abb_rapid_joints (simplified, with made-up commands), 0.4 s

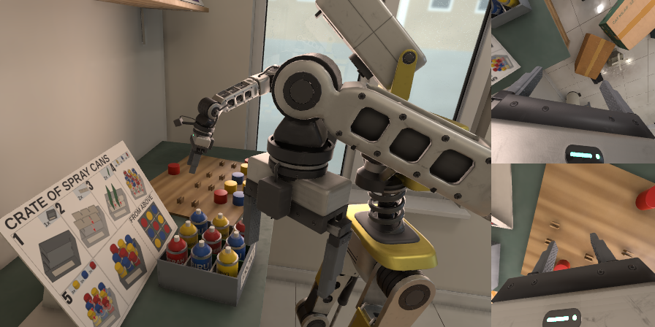R joints 109 61 -123 97 -91 58 30, 506 -336 120, 29 4 -96, 11 -99 -1, 63. L joints 121 74 -97 100 -77 110 -118, 386 395 309, 0 0 -100, -57 82 0, 110. Torso joints 469. Base. Camera 496 709 566, -15 -91 -38, -99 14 6
T_ROB_R: MoveAbsJ [108.8,61.1,-123.1,97.2,-91.1,57.7,29.7], v10, fine, tool0;
T_ROB_R: g_MoveTo 62.7;
T_ROB_L: MoveAbsJ [120.6,73.8,-97.0,99.9,-77.4,110.4,-117.7], v10, fine, tool0;
T_ROB_L: g_MoveTo 110.0;
Set_torso [468.7];
Set_base [0.0,0.0,0.0];

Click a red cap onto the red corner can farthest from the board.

T_ROB_R: MoveAbsJ [103.9,64.5,-120.3,81.9,-87.2,52.4,15.7], v300, fine, tool0;
T_ROB_L: MoveAbsJ [120.8,73.6,-96.9,99.6,-77.3,110.8,-117.7], v10, fine, tool0;
Set_torso [465.9];
